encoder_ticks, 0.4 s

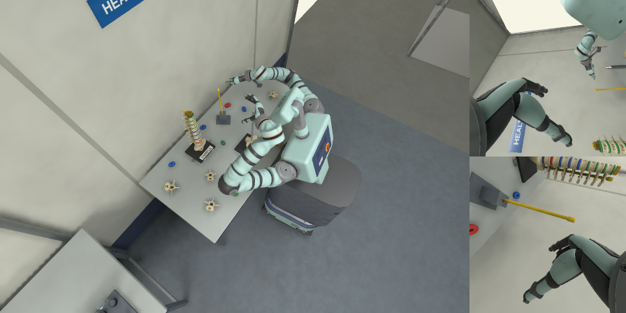R joints 87 63 -26 116 77 -99 10, 662 -205 978, 71 -44 -55, 53 85 0, 60, tips 13 -11 103, 13 88 104, 5 37 64. L joints 137 79 -19 116 132 -112 40, 382 161 1251, 83 -5 -56, -23 88 -42, 81, tips 13 10 103, 18 -89 104, 3 -90 105. Torso joints 63. Base. Camera 84 727 2056, 26 -39 -89, -87 -49 -4
3033,2768,1754,3362,2920,920,2164,60,13,-11,103,13,88,104,5,37,64,3607,2948,1836,3369,3553,776,2501,81,13,10,103,18,-89,104,3,-90,105,63,0,0,2048

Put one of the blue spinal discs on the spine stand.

3039,2760,1749,3408,2958,917,2186,42,13,-2,106,13,79,107,5,36,62,3606,2948,1836,3369,3552,776,2500,81,13,10,103,18,-89,104,3,-90,105,63,0,0,2048
